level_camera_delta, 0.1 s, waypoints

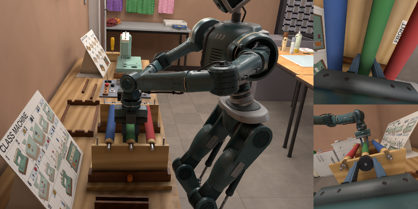R -93 510 1296, 8 0 -100, -100 0 -8, 41. L -65 526 991, 0 100 -1, 100 0 9, 31. Base. Camera 651, 2 37 93, 100 -5 0

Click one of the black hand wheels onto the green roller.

R504499485500498500490 L498500513501502500469 B500500500
